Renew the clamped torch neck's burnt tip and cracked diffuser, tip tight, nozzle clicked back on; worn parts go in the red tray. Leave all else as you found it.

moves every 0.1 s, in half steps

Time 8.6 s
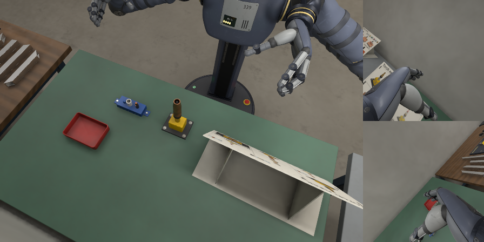C563 R447624407534531411406515470096t515488623i521606624m504606625r487607622l472604602e430677487 L544601335417531454457515589096t515512623i521394624m504394625r487393622l472396602e638633357

hold
R500496500 L500496500
R500486500e500486500 L500486500e500486500
R500472500e502474501 L500472500e500472500
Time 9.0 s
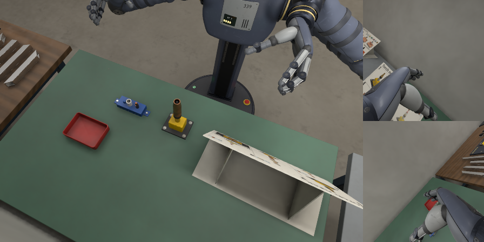C563 R447622407534531411406515470096t515488623i521606624m504606625r487607622l472604602e430676487 L544599335417531454457515589096t515512623i521394624m504394625r487393622l472396602e638631357

R502460501e500462500 L502460501e500460500
R502452501e496450501 L501452502e498456499
R500448500e493446502 L500450500e496454499
R500454500e498454501 L500456500e498456499
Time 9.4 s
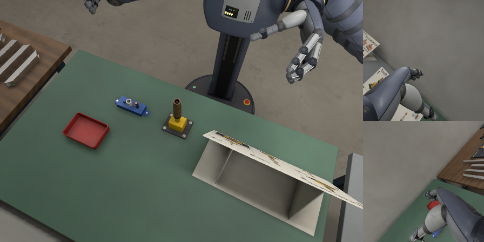C563 R447611407533531411406515470096t515488623i521606624m504606625r487607622l472604602e429665487 L544589335417531454456515589096t515512623i521394624m504394625r487393622l472396602e637622357

R500458500e500458500 L500456500e500456500
R500458500e500460500 L500458500e500458500
R500460500e500460500 L500460500e500460500
R500462500e500462500 L500462500e500462500
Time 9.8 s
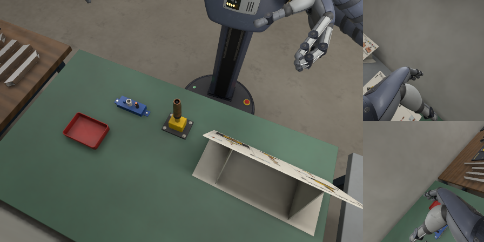C563 R447602407534531411406515470096t515488623i521606624m504606625r487607622l472604602e429656487 L544579335417531454457515589096t515512623i521394624m504394625r487393622l472396602e637613357

R500462500e500464500 L500462500e500462500
R500462500e501462498 L500462500e500460500
R502464501e502464499 L499462502e500462500
R502462501e502464501 L502462501e500462500
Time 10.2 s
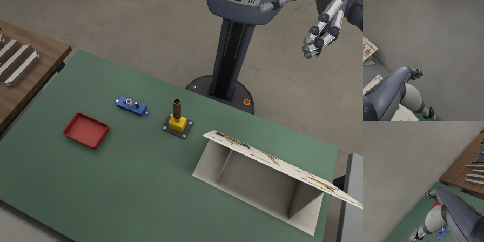C563 R447594407534531411406515470096t515488623i521606624m504606625r487607622l472604602e429648487 L544571335417531454457515589096t515512623i521394624m504394625r487393622l472396602e637604357

R499464502e504468499 L502466501e502462501
R500474500e507480498 L500476500e504470501
L500490500
R500498500
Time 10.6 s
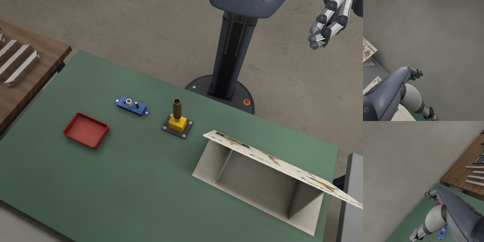C563 R447590407534531411406515470096t515488623i521606624m504606625r487607622l472604602e430643486 L545567335417531454457515589096t515512623i521394624m504394625r487393622l472396602e638598357

hold
hold
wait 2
L500498500r500501500
Li501500500m501500500r500518501l500505503
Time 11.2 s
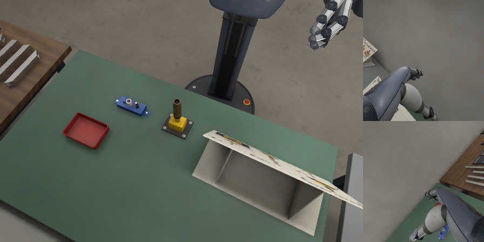C563 R447590407534531411406515470096t515488623i521606624m504606625r487607622l472604602e430643487 L544567335417531454457515589096t515512623i521394624m504394625r487393622l472396602e638598357

Li502500500r501547490l503533506
Li502500500m502500500r502562461l507560489
Lr502543450l507556460
Lr501516459l502528455
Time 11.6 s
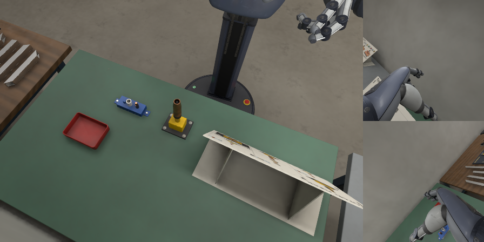C563 R447590407534531411406515470096t515488623i521606624m504606625r487607622l472604602e430643487 L544567335417531454456515589096t515512623i523395624m506394625r489458586l478457590e638598357

Ll500503472
Lr501500494
R499502498502500501500 L498502499t500497501i500506501m500503500r501500498l501500496
R490516489510496509500 L484524504503508488500t500489501i500515501m500512500
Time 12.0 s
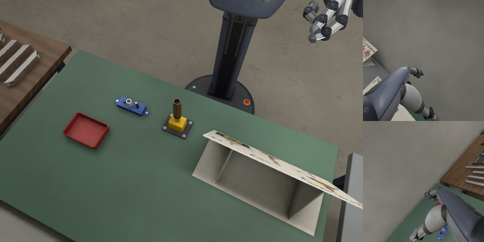C563 R447590407533531411406515470096t515488623i521606624m504606625r487607622l472604602e430642487 L544567335417531454456515589096t515512623i523396625m506395625r490460567l478460562e637598357

R481534478520490518500 L469548508508516477500t500488501i501514501m500512500r500500499
R477542471525488521500 L460560510509520473500t500488500i501511500m500512500
R475544471527490524500 L456564509508522471500t500489500i500511500m500512500
R477544471526490526500 L456566509506522469500t500487500i500511500m500512500e487506494
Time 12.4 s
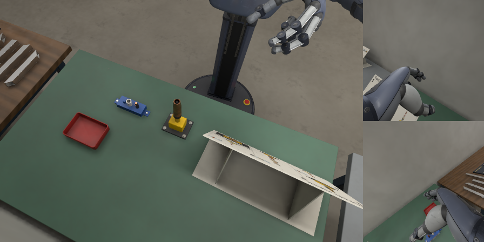C563 R442599402534551421407506464096t515488623i521606624m504606625r487607622l472604602e430641489 L536580338419550468473517595069t515496624i524414626m506411625r490460566l479461560e635601356

R479544472524492525500 L458564512506522469500t500487500i500511500m500512500e481500495
R479544472524492525500 L457564513504520468500t500489500i500505500m500511500e475502491
R479544470524492525500 L455564513502520469500t500497500i500504500m500505500
R477546469524494525500 L454566511500520469500t500498500m500503500
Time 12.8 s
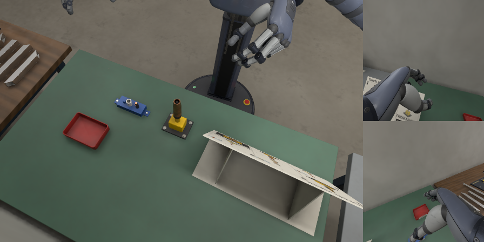C563 R437610396527571435409496458096t515488623i521606624m504606625r487607622l472604602e428634492 L527595341430569482492518598044t515483624i524424626m506424625r490460566l479461560e629601354

R477548469524496527500 L454568511498522468500i500503500m500502500
R479546470524496527500 L455568513496522468500t501488498i499507499m500507498r500500498l500500498
R481546470524496527500 L455566513496520470500t500497500i500502500m500502500r499500500l500500499
R479546470521498528500 L455566513494520469500t500501500i500498500m500498500e456500495
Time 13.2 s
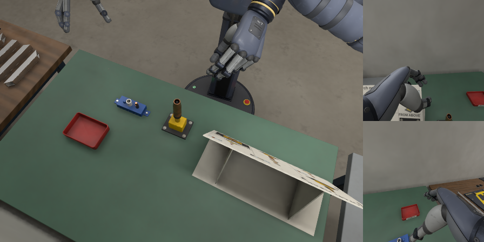C563 R431621389513586451413486453096t515488623i521606624m504606625r487607622l472604602e425621494 L517611344446584490513520597032t516476624i523429625m506429624r490460565l479461559e620603352

R479546470521498528500 L455566515494520469500r500500501l500500501e453496496
R479548470521498528500e500350485 L453566514496520470500
R479548470521500528500e506354460 L455566513498520468500
R482550468519502530500e511376435 L458564512500520469500
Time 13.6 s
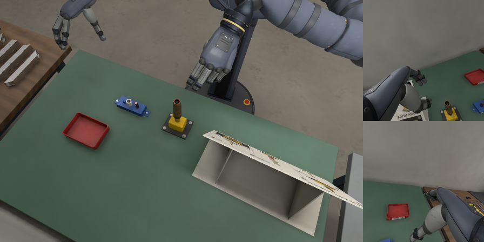C563 R425632384493594467418476448096t515488623i521606624m504606625r487607622l472604602e424591490 L508626347467594494533517593040t515481624i524426625m506425625r490460566l478461560e608603351

R482550466519500530500 L458562510502520469500
R483546471518500525500 L458560510502520469500
R488536476513502520500 L460556512502520469500
R493520488505502512500 L466548512501518473500
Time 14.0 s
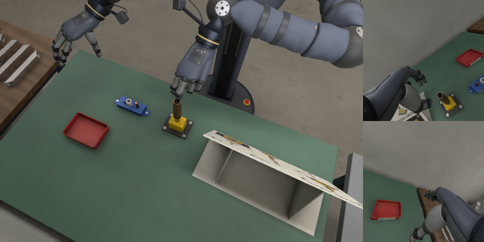C563 R421642377474594480423467445096t515488623i521606624m504606625r487607622l472604602e427575472 L499640349490599499549506587040t515481624i524426625m506425625r490460566l478461560e595604353

R499506498501500504500 L473536509501514480500
L486520507501508488500
hold
hold
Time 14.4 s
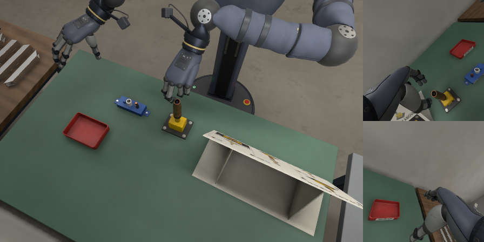C563 R421643377472594480424466445096t515488623i521606624m504606625r487607622l472604602e427574471 L496645351501600500556499583040t515481624i524426625m506425625r490460566l478461560e589605354

hold
hold
hold
hold
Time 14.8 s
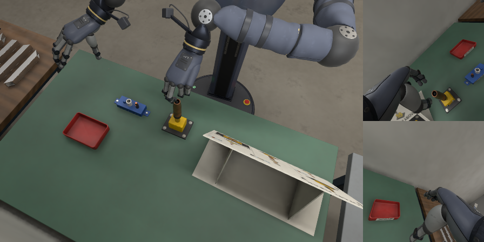C563 R421643377472594480424466445096t515488623i521606624m504606625r487607622l472604602e427574471 L496645350500600500556500583040t515481624i524426625m506425625r490460566l478461560e589605354

hold
Ri501500500r500494501l500499500
Ri502500500m501500500r500467498l502482507
Rm502500500r502439474l505451500
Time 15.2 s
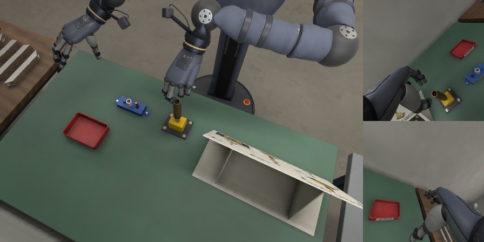C563 R421643377472594480424466445096t515488623i523605624m505606625r487583622l473592607e427574471 L496645350500600500556500583040t515481624i524426625m506425625r490460566l478461560e589605354

Ri502500500m502500500r502446453l507438474
Rr504471453l505458454
Rr502494474l503487462
Rr500499492l501500483
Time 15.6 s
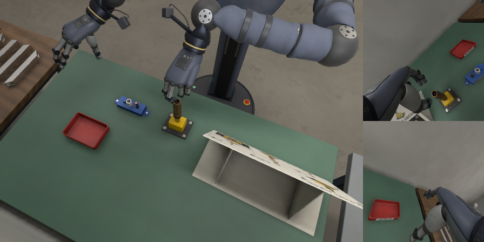C563 R421643377472594480424466445096t515488623i524605624m506606625r490540571l478539564e427574471 L496645351500600500556500583040t515481624i524426625m506425625r490460566l478461560e589605354

Rr500500495l501500494
Rt500507501i500490501m500492500r500501496l500500496 L500512500
Rt500512501i500485501m500488500 L498536501
Rt500512501i500487500m500488500 L498556501e500526500
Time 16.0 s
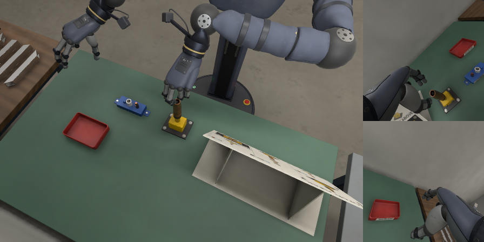C563 R421643377472594480424466445082t515497624i524593626m506597625r490541567l478539560e427574471 L496650351500600500556500583040t515481624i524426625m506425625r490460566l478461560e589607354

Rt500512500i500489500m500488500 L499566502e502530501
Rt500513500i500488500m500488500 L499564502e502530501
Rt500513500i500488500m500488500 L499564502
Rt500512500i500488500m500488500 L500558500
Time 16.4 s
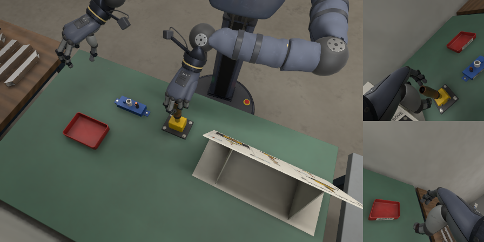C563 R421643377472594480424466445053t515512624i524578625m506582625r490541567l478539559e427575471 L496665351500600500556500583040t515481624i524426625m506425625r490460566l478461560e589614354

Rt500511500i500488500m500488500 L500544500
Rt500510500i500493500m500488500 L502532501
Rt500509500i500494500m500495500
Rt500503500m500495500
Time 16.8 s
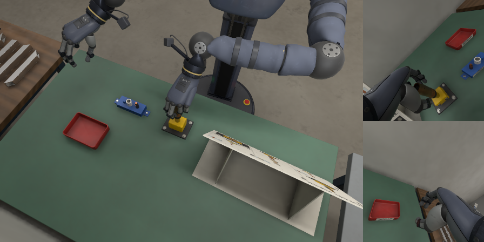C563 R421643377472594480424466445029t515524624i524568626m506570625r490541567l478539559e427575471 L496670351500600500556500583040t515481624i524426625m506425625r490460566l478461560e589618354

Rt500503500m500497500
Rt500503499i499497499m500497499r500500499
Rt500502500i500499500m500498500 L500500500t500495500i500505500m500504500
Rt501507498i500496499m500496499
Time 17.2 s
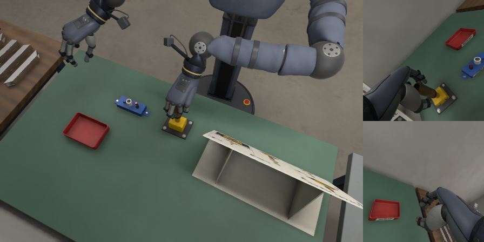C563 R421643377472594480424466445024t515527624i524565625m506566625r490541566l478539559e427575471 L496670351500600500556500583036t515479624i524428626m506427625r490460566l478461560e589618354

Rt501515496i499493498m500493497r500500497l501500497 Lt500495500i500505500m500504500
Rt500499500i500502500m500501500r500499500l501500500 Lt500496500i500505500m500504500
Rt499494502r500500501l500500501 Lt500497500i500505500m500504500
Lt500497500i500506500m500504500
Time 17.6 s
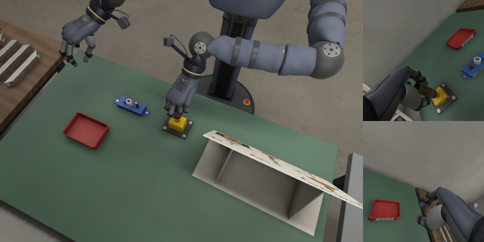C563 R421643377472594480424466445022t515529624i524566625m506566625r490540566l479539559e427575471 L496670351500600500556500583025t515474624i524434626m506432625r490460566l478461560e589618354

Lt500496500i500506500m500504500
Li500501500m500504500
Lt500497499i500504499m500501500
Lt501483495i498510497m500507497r500500498l501500498
Lt502474491i498515495m500511495r500500497
Lt502476491r500500497l501500497
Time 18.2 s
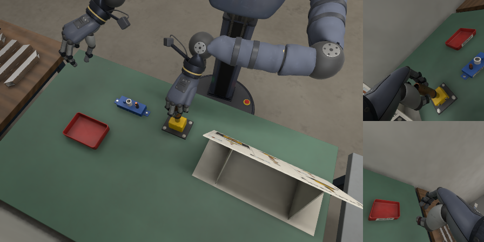C563 R421643377472594480424466445024t515527624i524567625m506566625r490540566l478539560e427575471 L496670351500600500556500583019t515471624i524438626m506435625r490460564l479461558e589618354

Lt503476491i498514495m500512495r500500497
Lr500500497l501500497
Li497514495r500500497
Lr500500497l500500498
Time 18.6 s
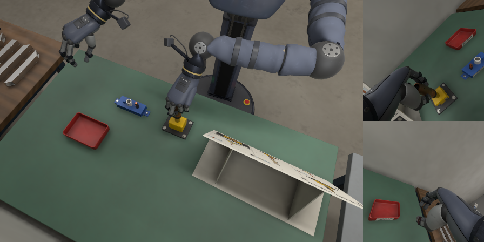C563 R421643377472594480424466445024t515527624i524567625m506566625r490540566l478539560e427575471 L496670351500600500556500583019t515471624i525438626m507435625r490460560l479461555e589618354

Lr500500497l500500498
L500498500
L500494500r500499498l500499498
L500490500
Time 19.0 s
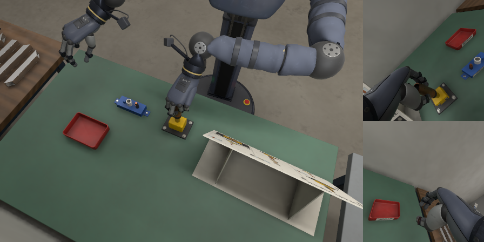C563 R421643377472594480424466445024t515527624i524567625m506566625r490540566l478539560e427575471 L496670351500600500556499583019t516471624i525438626m507435625r490460558l479460552e589618354

L500486500t503474491i497515495m499513495l500499499
L500484500t504471489i497517494m499514494r499499499l500499499
L500480500t504467486i496518493m499516493
L499478502t504466485i496519492m499517492r500499499l500499499
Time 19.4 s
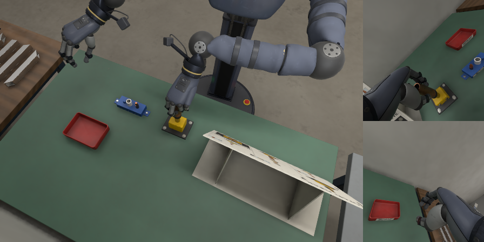C563 R421643377472594480424466445024t515527624i524567625m506566625r490540566l478539560e427575471 L496669351500600501556499583019t516471624i524438626m506436625r490459557l478459551e589617354

L499478502r500498499
L501478502
L502480501
L502482499i497512495m499518491
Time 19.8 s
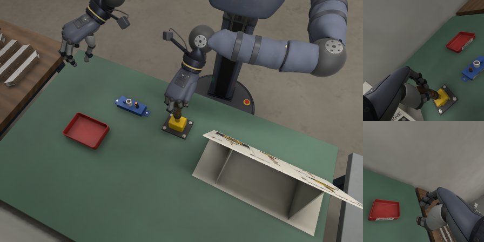C563 R421643377472594480424466445024t515527624i524567625m506566625r490540566l478539560e427575471 L495664351499600500556500583005t521461622i523448622m506436625r490457556l478458551e589615354

L504492499t500469486i498510497m499521490
Lt497478489i498510496m499520491
Lt496485493i498514495m500515494
Lt496484492i498515494
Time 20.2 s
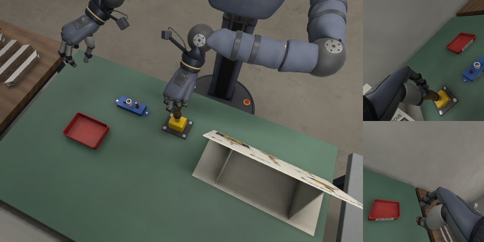C563 R420643377473594480424466445024t515527624i524567625m506566625r490540566l478539560e427575471 L494663351499600500556500583000t524451618i522445624m506441624r490457556l478458551e589615354

Li498516494m500515493
Li497517493
Lt494493497i498510496m498510496r500501502l500501501
Lt492513503i502494499m499497499r500501504l501501503
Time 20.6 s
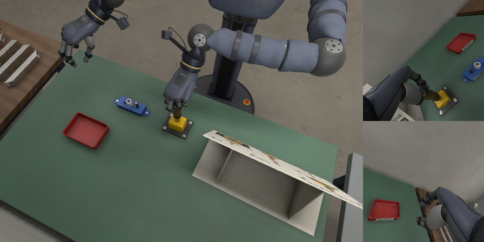C563 R420643377473594480424466445024t515527624i524567625m506566625r490540566l478539560e427575471 L494663351499600500556500583000t524451619i521444625m507440625r490458557l478459551e589614354

Lt491527505i503484500m500488500r500503507l501502507
Lt491530505i502484500m500486500r500502507l500501505
Lt490528504m500489501r500501505
Lt496512501m499496500l500500502
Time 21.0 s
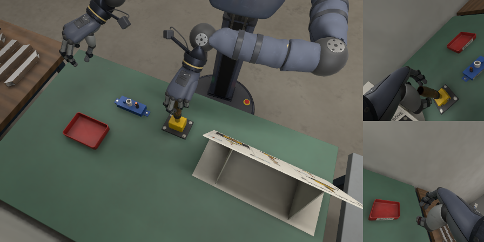C563 R421643377472594480424466445024t515527624i524567625m506566625r490540566l478539560e427575471 L496663351500600500556500583041t514482624i524427625m507426625r490460565l478460557e589615354

Lt500501500r500500502
Lt501496500m500501500
Ll501500501
L502500501
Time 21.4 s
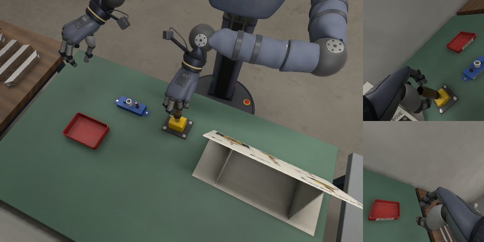C563 R421643377472594480424466445024t515527624i524567625m506566625r490540566l478539560e427575471 L496664351500600500556500583039t514480624i524427625m506426625r490460566l479461559e589615354

hold
Ll500500501
L500502500
L500510500
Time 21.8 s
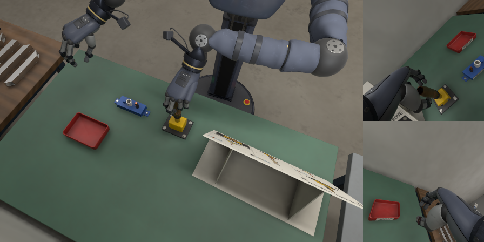C563 R421643377472594480424466445024t515527624i524567625m506566625r490540566l478539560e427575471 L496664351500600500556500583038t515480624i524427625m506426625r490460566l479461560e589615354

L502520499
L502522499e502506501
L502518499e500500500
Le500500500
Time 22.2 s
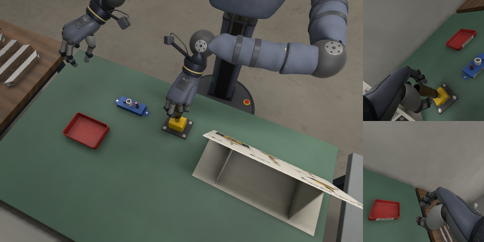C563 R421643377472594480424466445024t515527624i524567625m506566625r490540566l478539560e427574471 L496668351500600500556500583038t515480624i524427625m506426625r490460566l479461560e590616354

hold
hold
L502500501
Lt500496500i500503500m500504500
Li500504500m500505500
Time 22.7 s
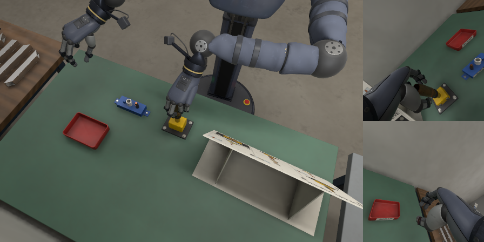C563 R421643377472594480424466445024t515527624i524567625m506566625r490540566l478539560e427574471 L496668351500600500556500583037t515479624i524427625m506427625r490460566l479461560e590616354

Lt500496500m500505500
Lt500496500i500504500m500505500
Lt500496500i500504500m500505500
Lt500496500i500504500m500505500
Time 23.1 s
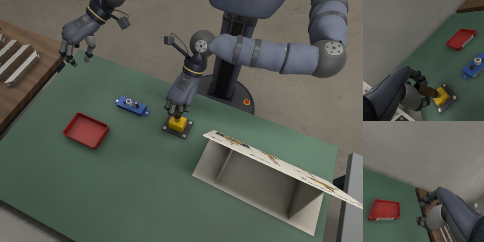C563 R421643377472594480424466445024t515527624i524567625m506566625r490540566l478539560e427574471 L496668351500600500556500583026t515474624i524433625m506434625r490460566l479461560e590616354

L500500500t500502500i500504500m500505500
Li500504500m500500499
Li500504500m500499500
Li500504500
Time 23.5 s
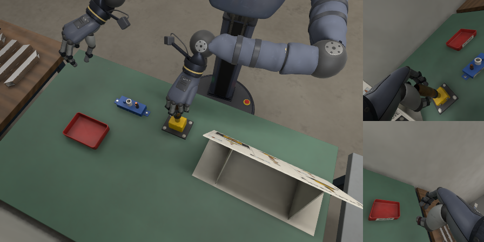C563 R421643377472594480424466445024t515527624i524567625m506566625r490540566l478539560e427574471 L496668350500600500556500583025t515476624i524437625m506436625r490460566l479461560e590616354

Lt501489498i499503499m500505499r500500499l500500499
Lt502481496i498507498m499509497r500500497l500500497
Lt502484496i498506497l501500497
Lt502484496i499508497m500507497r500500497
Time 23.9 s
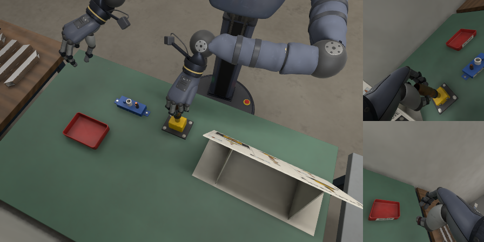C563 R421643377472594480424466445024t515527624i524567625m506566625r490540566l478539560e427574471 L496668351500600500556500583021t514473624i523437625m506438625r490460564l479461557e590616354

Lt502483495i499510497m500508497r500500497l501499498
Lr500500497l500500498
Li498509497r500500497l500500498
Lr500500497l500500498
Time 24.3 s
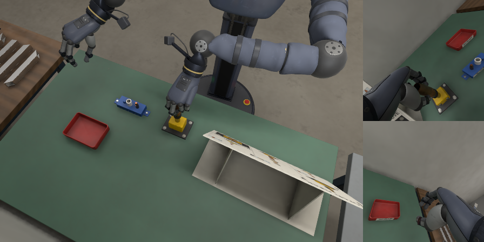C563 R421643377472594480424466445024t515527624i524567625m506566625r490540566l478539560e427574471 L496668351500600500556500583020t515473624i524437625m506438625r490460561l479460555e590616354

L500496500
L500492500r500499497l500499498
L500488500
L500488500
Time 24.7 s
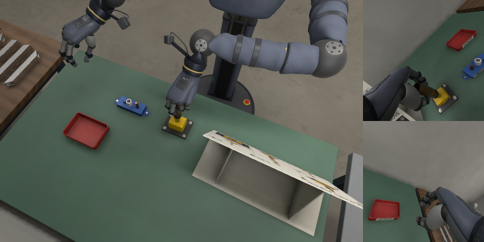C563 R421643377472594480424466445024t515527624i524567625m506566625r490540566l478539560e427574471 L496667350500600500556500583020t515473624i523437625m506438625r490459557l479459552e590616354

L500490500t501484495r499499499l500499499
L502488501t501482495i499510497
L502488501t502480494i499511497m500510496r500498499l500499499
L500490500t502477493i498513496m500511495
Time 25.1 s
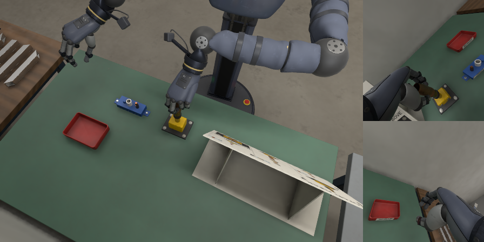C563 R421643377472594480424466445024t515527624i524567625m506566625r490540566l478539560e427574471 L496665350500600500556500583020t514472624i524437625m506438625r490458556l478458551e590615354

L500486500t503476492
L499480502
L501486502m499511495
hold
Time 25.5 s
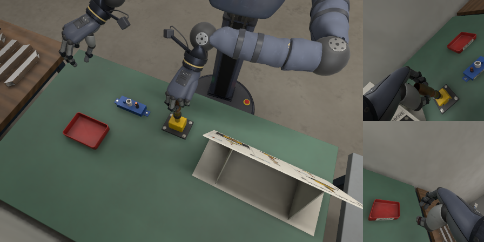C563 R421643377472594480424466445024t515527624i524567625m506566625r490540566l478539560e427574471 L496662351500600500556500583020t514472624i524437625m506438625r490457556l478458551e590613354

L501498498
hold
L500494500t502478492
L499468502t502479494i498512496m500510496
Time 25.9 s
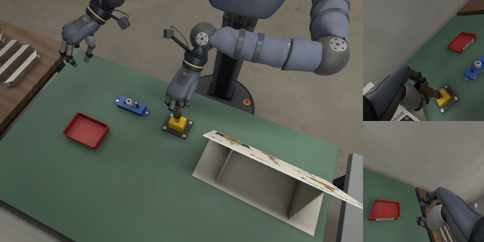C563 R421643377472594480424466445024t515527624i524567625m506566625r490540566l478539560e427574471 L496661350500600500556500583019t514472624i524437625m506438625r490457556l478458551e590613354

L502438501t502480494m500509496
L506422500t502481494i498511496
L516422496498498501500t502482494e513454497
L544446483493496504500e546466491
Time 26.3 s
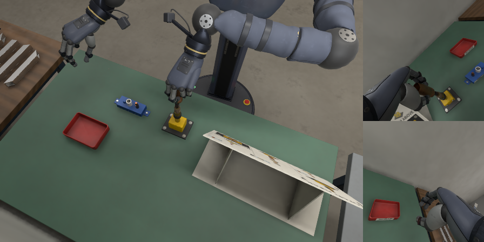C563 R421643377472594480424466445024t515527624i524567625m506566625r490540566l478539560e427575471 L497646350499600499555501583020t514472624i523437625m506438625r490457556l478458551e591605353

L574472470490494506500
L591488462490494508500t502482495i499510497m500508497
L595496461490494508500
L595502463488492507500i499509497e599508501
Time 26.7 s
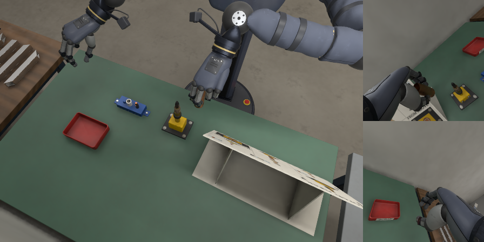C563 R421643377472594480424466445024t515527624i524567625m506566625r490540566l478539560e427575471 L515643342494599491551511585020t514473624i524437625m506438625r490457556l478458551e610605351

L594502467486490507500e601502508
L594502473486488507500
L597504478484484506500
L598504482483482508500
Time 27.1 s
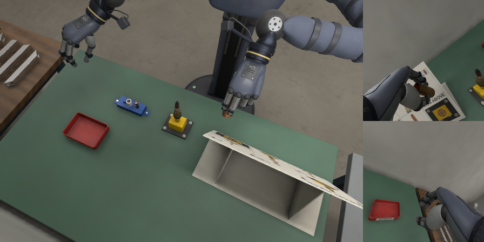C563 R421643377473594480424466445024t515527624i524567625m506566625r490540566l478539560e427575471 L536643335490597479542524588020t514473624i524437625m506438625r490457556l478458551e632607354

L597506484481480508500
L597506484482480506500e581508536
L593506485482480506500e580506540
L582504487482482506500
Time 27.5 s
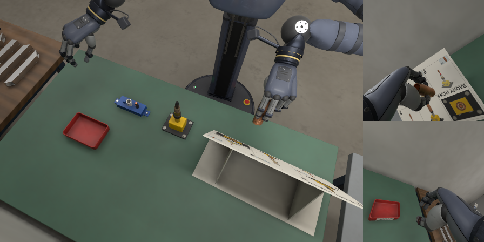C563 R421643377472594480424466445024t515527624i524567625m506566625r490540566l478539560e427575471 L558644331488592464527538589020t514473624i524437625m506438625r490457556l478458551e651610363

L571506488485486502500
L556504490489488501500
L539502494493492502500
L519502497496496501500
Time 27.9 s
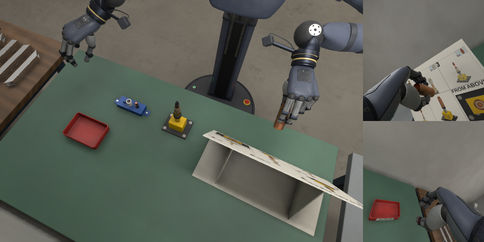C563 R421643377472594480424466445024t515527624i524567625m506566625r490540566l478539560e427575471 L570645329490589455518546587020t514473624i524437625m506438625r490457556l478458551e661612370

hold
hold
hold
hold
